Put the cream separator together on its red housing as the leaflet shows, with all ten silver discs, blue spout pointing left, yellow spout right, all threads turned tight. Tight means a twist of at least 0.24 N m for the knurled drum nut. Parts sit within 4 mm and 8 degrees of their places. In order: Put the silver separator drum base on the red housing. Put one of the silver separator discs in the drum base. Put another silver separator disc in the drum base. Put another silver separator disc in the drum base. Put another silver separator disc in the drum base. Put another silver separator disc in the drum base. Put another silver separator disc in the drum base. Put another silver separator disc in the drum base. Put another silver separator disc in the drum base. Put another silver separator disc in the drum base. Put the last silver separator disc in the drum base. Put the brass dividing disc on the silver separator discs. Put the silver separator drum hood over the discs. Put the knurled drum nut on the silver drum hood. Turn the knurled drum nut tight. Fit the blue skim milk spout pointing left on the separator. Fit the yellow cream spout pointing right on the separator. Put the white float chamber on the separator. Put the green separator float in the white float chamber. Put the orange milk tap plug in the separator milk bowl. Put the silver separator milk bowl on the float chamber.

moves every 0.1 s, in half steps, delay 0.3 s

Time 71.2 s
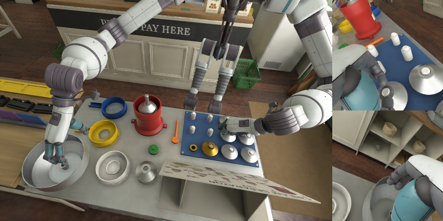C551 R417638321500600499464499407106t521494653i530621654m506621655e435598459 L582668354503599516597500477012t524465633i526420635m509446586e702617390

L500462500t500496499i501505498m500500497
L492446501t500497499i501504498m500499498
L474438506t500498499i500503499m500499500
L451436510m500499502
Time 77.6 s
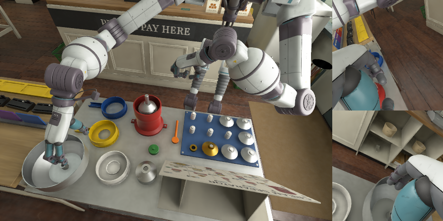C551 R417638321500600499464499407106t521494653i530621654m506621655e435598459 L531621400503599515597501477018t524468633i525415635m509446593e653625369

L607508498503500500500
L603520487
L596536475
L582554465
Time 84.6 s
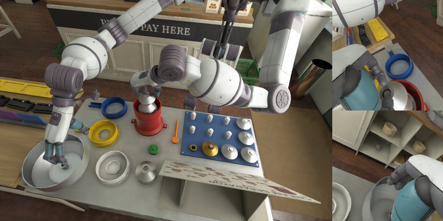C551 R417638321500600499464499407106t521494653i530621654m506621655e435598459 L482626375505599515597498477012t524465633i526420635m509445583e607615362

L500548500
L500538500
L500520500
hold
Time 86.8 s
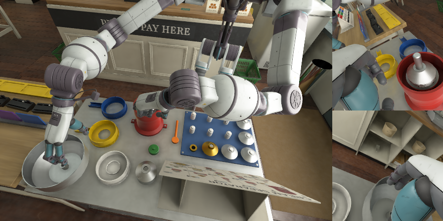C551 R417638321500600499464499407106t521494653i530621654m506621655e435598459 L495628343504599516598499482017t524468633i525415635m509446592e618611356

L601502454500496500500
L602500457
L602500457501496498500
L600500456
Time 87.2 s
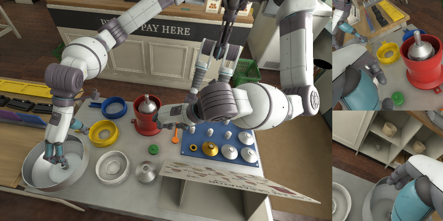C551 R417638321500600499464499407106t521494653i530621654m506621655e435598459 L516628332502599515599500485017t524468633i525415635m509446593e636612355

L600502456503496500500
L601506462
L603514470500496500500
L600528483500496500500
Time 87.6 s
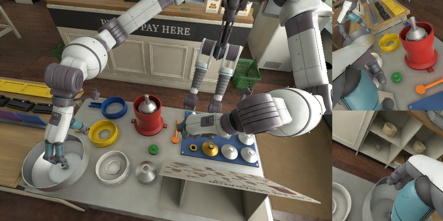C551 R417638321500600499464499407106t521494653i530621654m506621655e435598459 L537628323502599516599500488017t524468633i525415635m509446593e653611357

L598544501501496498500
L588558518503496500500
L577568533
L570576540500496500500
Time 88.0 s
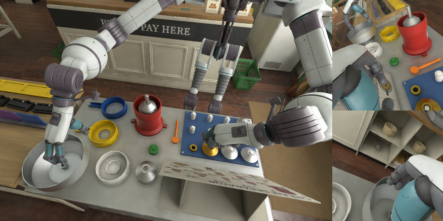C551 R417638321500600499464499407106t521494653i530621654m506621655e435598459 L556634320501599516600500490017t524468633i525415635m509446593e672611363

L566578542500496500500
L557578538501496498500e563506550
L542578530
L526570519502498501500
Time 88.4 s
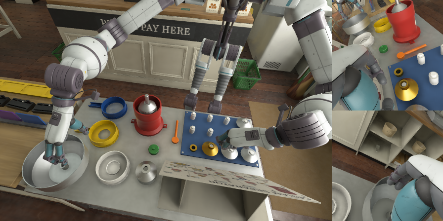C551 R417638321500600499464499407106t521494653i530621654m506621655e435598459 L573652328500599517600501494017t524468633i525415635m509446593e689615375

L511560508
L502544501500500500500
L498530499
L500518500
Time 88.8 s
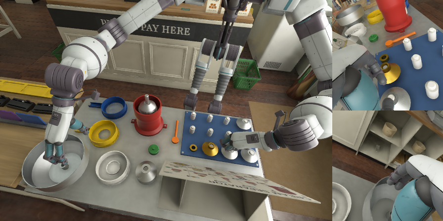C551 R417638321500600499464499407106t521494653i530621654m506621655e435598459 L578666332499598517600502495017t524468633i525415635m509446593e695617383

hold
hold
hold
Lt500496500i500504500
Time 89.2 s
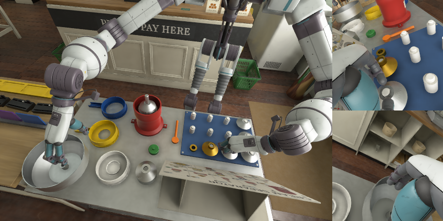C551 R417638321500600499464499407106t521494653i530621654m506621655e435598459 L578669332500598517600501495017t524468633i525415635m509446593e694618383

Lt500495500i501505500
Li501505500
Lt500502500i500501500
Lt500500499i500502499m500500499
Lt500499499i500502499m500500496
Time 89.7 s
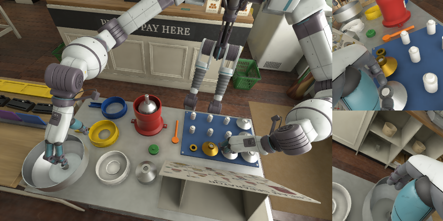C551 R417638321500600499464499407106t521494653i530621654m506621655e435598459 L578668331500599517600501495012t524465634i526419636m509446593e694618383

Lt501496499i501504499
Lm500500496
Lm500500496
Lm500500496
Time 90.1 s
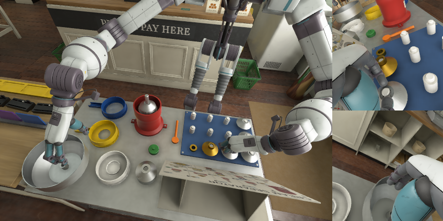C551 R417638321500600499464499407106t521494653i530621654m506621655e435598459 L578669331500599517600501495012t524465633i526420635m509446589e694618383

Lt500498500i500503499m500500497
L500500500
L500496500t500498499
L500482500
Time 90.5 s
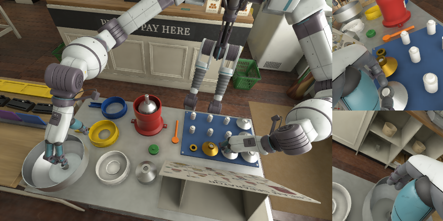C551 R417638321500600499464499407106t521494653i530621654m506621655e435598459 L578669331500599517600501495012t524465633i526420635m509446585e694618383

L500460500
L489444505t501497499
L472438512i500502500
L450436521t500498500m500499499
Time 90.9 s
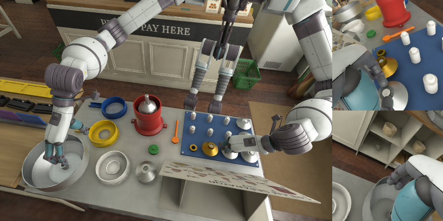C551 R417638321500600499464499407106t521494653i530621654m506621655e435598459 L578666331500599517600501495010t524464633i526422635m509446584e695617382

L447450523t500499501i500502501m500500509
L468476514t500496501i501504501
L490494503t500496501i501504501
Lt500496500i501505500
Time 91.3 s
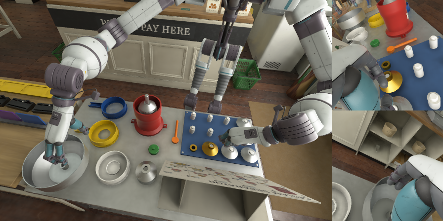C551 R417638321500600499464499407106t521494653i530621654m506621655e435598459 L571653335500599517600501495007t524462632i527424635m509445584e691616378

L502500501500500500500t499496500i500505500
Lt499496500i500505500
Lt500496500i500504500
L506504495t500502500i499494500
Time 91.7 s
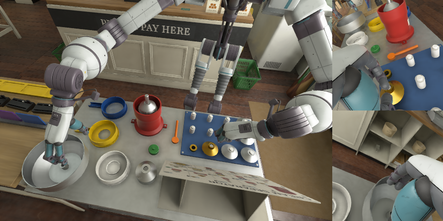C551 R417638321500600499464499407106t521494653i530621654m506621655e435598459 L569651336500599517600501495000t524457633i528431636m509446593e690616378

L524510487t501507500i499489500
L539520483t500510500i498487499
L546530481t500511500i499489499
L540536485i499492500
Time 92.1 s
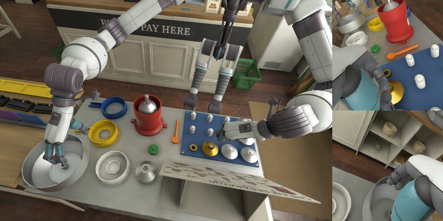C551 R417638321500600499464499407106t521494653i530621654m506621655e435598459 L570652335500599517600501495000t524456633i527430636m509446593e691616378

L520536492
L506530499
L500518500
L498504499500500500500
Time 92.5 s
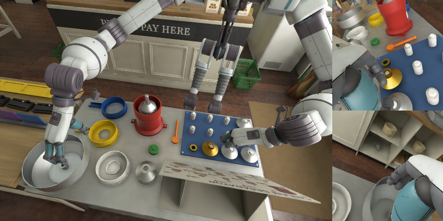C551 R417638321500600499464499407106t521494653i530621654m506621655e435598459 L578658332500599517600501495016t524467633i526416635m509446593e696615381

hold
hold
L502514501
L502526501
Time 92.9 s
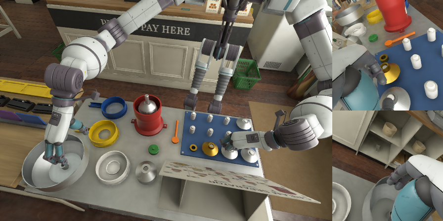C551 R417638321500600499464499407106t521494653i530621654m506621655e435598459 L578661332500598517600501495017t524468633i525415635m509446593e695616382

L502530501
L500526500
R500500500 L502520501
L502514501
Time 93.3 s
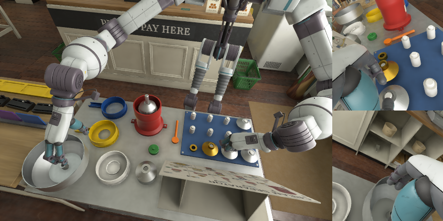C551 R417638321500600499464499407106t521494653i530621654m506621655e435598459 L578666332500598517600501495017t524468633i525415635m509446593e695617383

L500506500
hold
hold
L500500500
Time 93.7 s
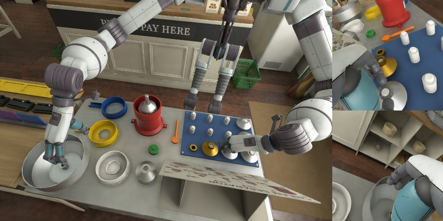C551 R417638321500600499464499407106t521494653i530621654m506621655e435598459 L578669332500598517600501495017t524468633i525415635m509446593e695618383

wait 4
Lt500496500i500504500
Lt500495500i501505500
Li501505500
Li501505500
L500502500t500502499i500502499
Lt500500499i500503498m500500498
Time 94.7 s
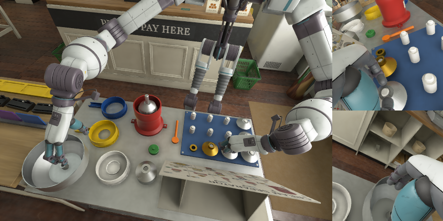C551 R417638321500600499464499407106t521494653i530621654m506621655e435598459 L578668332500599517600501495012t524464634i526419636m509446593e695618383

L500502500t501497498i501505497m500501496
hold
Lt501495499i501506498m500500496
Lm500500496
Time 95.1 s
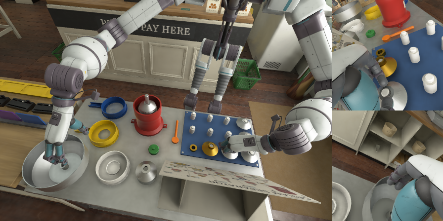C551 R417638321500600499464499407106t521494653i530621654m506621655e435598459 L578669332500598517600501495012t524465633i526420635m509446592e694618383

Lm500500496
Lm500500496
hold
L500500500m500500496
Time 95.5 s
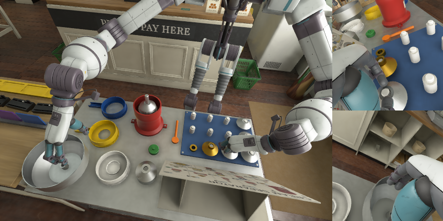C551 R417638321500600499464499407106t521494653i530621654m506621655e435598459 L578668332500599517600501495011t524465633i526420636m509446586e694618383

L500496500
L500482500
L500460500m500499498
L491444506t500496498i500504498
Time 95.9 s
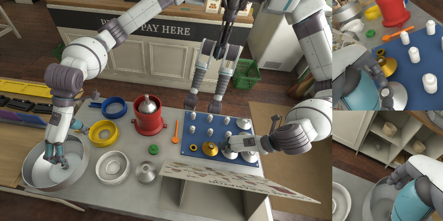C551 R417638321500600499464499407106t521494653i530621654m506621655e435598459 L578668332500598517600501495012t524465633i526420636m509446581e694618383

L474436513t500498499i500503499m500499500
L450436521m500500502
L429438528m500500503
L414444534m500500503
